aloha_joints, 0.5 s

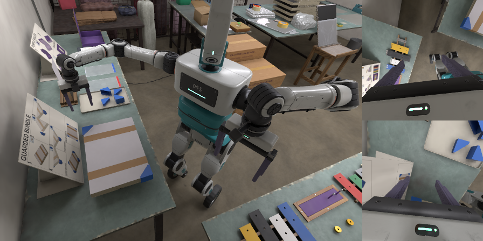R joints 97 73 -91 79 -89 96 -67, 460 -518 152, 0 1 -100, -95 30 0, 89. L joints -13 132 36 99 -46 98 -149, 376 324 369, 0 0 -100, 0 -100 0, 128. Torso joints 340. Base. Camera 787 395 904, -57 -42 -70, -64 76 7
[-0.231, 2.307, 0.632, 1.724, -0.809, 1.710, -2.605, 1.00, 1.700, 1.266, -1.594, 1.371, -1.546, 1.675, -1.162, 0.69, 0.340, 0.000, 0.000, 0.000]

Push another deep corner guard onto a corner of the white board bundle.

[-0.230, 2.307, 0.632, 1.725, -0.809, 1.710, -2.605, 1.00, 1.583, 1.359, -1.622, 1.313, -1.555, 1.533, -0.994, 0.69, 0.340, 0.000, 0.000, 0.000]
